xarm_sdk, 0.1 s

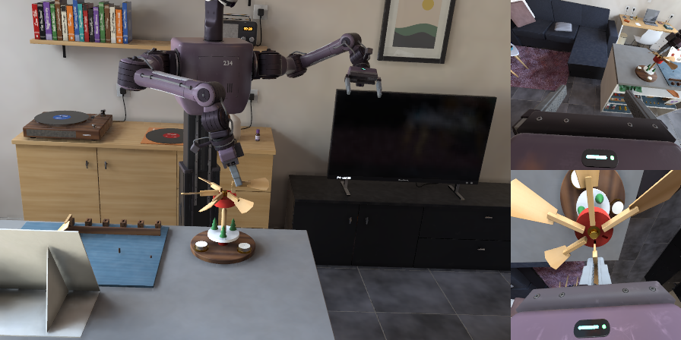R 603 -65 235, 8 35 -93, -97 23 0, 7. L 275 552 420, 79 -30 -53, -32 -95 5, 110. Base. Camera 2029 -567 855, -87 34 -36, 34 94 5
right.set_servo_cartesian([602.8, -65.4, 235.1, 179.8, 21.0, -103.3])
right.set_gripper_position(54)
left.set_servo_cartesian([274.7, 552.5, 419.5, 174.1, -57.9, -13.9])
left.set_gripper_position(850)
base.move(0.0, 0.0, 0.0)

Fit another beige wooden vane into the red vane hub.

right.set_servo_cartesian([602.0, -66.4, 231.4, 179.7, 20.9, -103.8])
right.set_gripper_position(0)
left.set_servo_cartesian([274.1, 551.9, 419.9, 174.2, -57.9, -13.9])
base.move(0.0, 0.1, 0.0)
